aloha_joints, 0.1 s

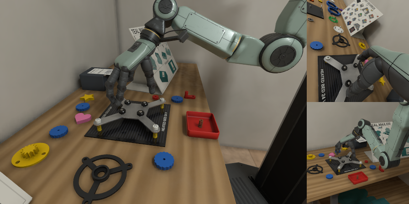R joints 22 10 103 27 -87 -43, 586 -91 91, 0 0 -100, 90 44 0, 114, tips 20 -10 148, 30 121 150, 8 125 150, -13 48 80. Torso joints 664. Camera 611 375 317, -16 -86 -48, -99 17 2
[0.382, 0.172, 1.797, 0.465, -1.513, -0.756, 0.99, 0.020, -0.010, 0.148, 0.030, 0.121, 0.150, 0.008, 0.125, 0.150, -0.013, 0.048, 0.080, 0.664]

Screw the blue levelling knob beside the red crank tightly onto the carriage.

[0.389, 0.137, 1.852, 0.429, -1.500, -0.682, 0.84, 0.020, 0.001, 0.149, 0.031, 0.113, 0.150, 0.008, 0.115, 0.150, -0.013, 0.048, 0.080, 0.664]
